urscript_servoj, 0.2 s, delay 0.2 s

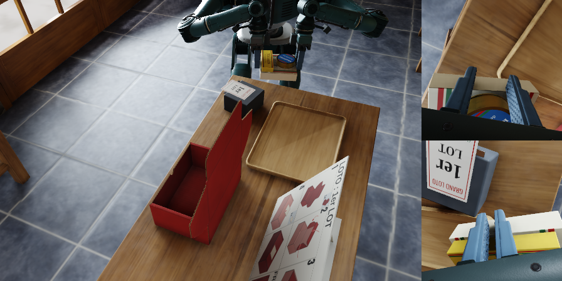R joints 84 22 -63 102 -105 110 167, 468 -60 147, 25 4 -97, -97 7 -25, 9. L joints 89 31 -68 107 -98 104 163, 461 96 147, 24 -5 -97, 97 1 24, 38. Torso joints 267. Base. Camera 1640 -103 925, -69 -9 -71, -9 100 -4
servoj([1.4680, 0.3886, -1.0997, 1.7862, -1.8308, 1.9144, 2.9139]) # right
rq_move(233) # right
servoj([1.5473, 0.5451, -1.1915, 1.8674, -1.7140, 1.8146, 2.8407]) # left
rq_move(166) # left
set_torso([0.267])
set_base([0.000, 0.000, 0.0000])

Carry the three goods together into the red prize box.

servoj([1.4626, 0.3812, -1.0869, 1.7917, -1.8252, 1.8869, 2.9216]) # right
rq_move(232) # right
servoj([1.5416, 0.5385, -1.1808, 1.8714, -1.7084, 1.7860, 2.8401]) # left
set_base([0.003, -0.015, 0.0053])
